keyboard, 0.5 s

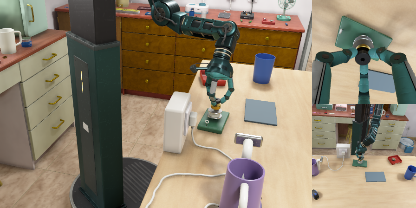R 233 541 1099, 1 100 0, 47 -1 88, 26, tips 0 -23 152, 16 9 153, -18 11 153. Base. Camera 638, 1 46 89, 100 -2 0

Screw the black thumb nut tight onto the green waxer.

> s1 e58 x16 thumb 0 3 -1 index -4 -2 -2 middle 4 -2 -2
